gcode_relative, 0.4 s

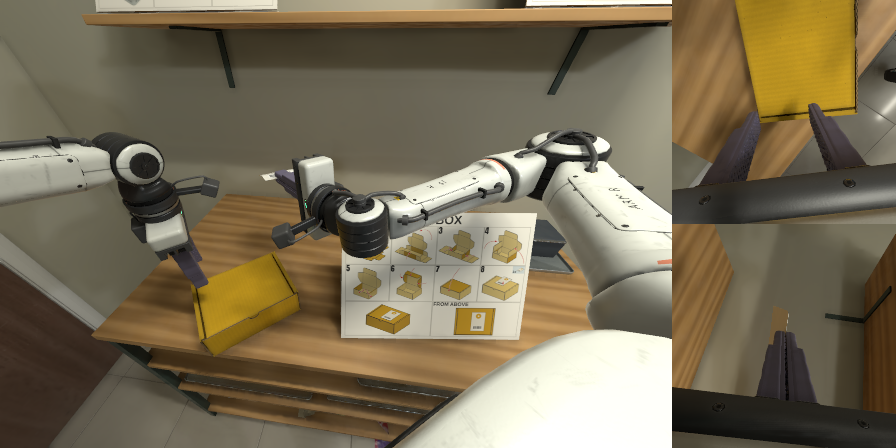R 576 -150 1153, 98 10 -15, 15 -2 99, 0. L 569 68 991, 11 1 -99, -99 -7 -11, 59. Base. Head -29 39. Camera 145 -41 1374, 68 -37 -63, -48 -88 0

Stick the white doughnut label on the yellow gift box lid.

T1 G91 G1 X-21.9 Y80.3 Z-80.9 A-1.0 B4.0 C2.5 S0.0
